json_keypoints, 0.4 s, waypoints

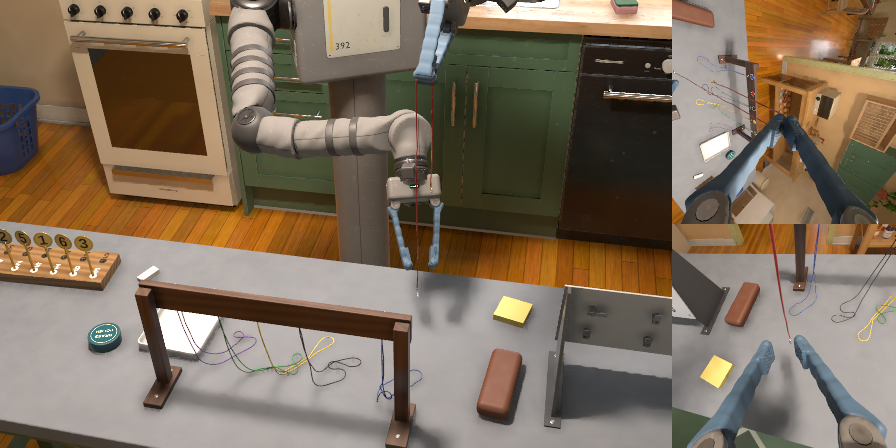R 729 -30 961, 71 -9 -70, -13 -99 0, 30. L 760 -31 1363, 67 -46 -59, 49 -33 81, 0. Camera 1907 -356 1965, -79 12 -60, 18 98 -5
{"right": {"points": [643.6, -18.9, 1044.5, 732.3, -4.9, 961.1, 726.0, -54.3, 961.0]}, "left": {"points": [680.0, 23.5, 1433.5, 764.9, -34.6, 1371.0, 755.1, -28.0, 1354.8]}}

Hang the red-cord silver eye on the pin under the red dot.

{"right": {"points": [680.7, -6.8, 1012.2, 770.3, -17.8, 929.4, 750.9, -63.7, 929.5]}, "left": {"points": [661.0, -13.5, 1434.4, 761.7, -34.8, 1371.8, 750.1, -32.5, 1355.7]}}
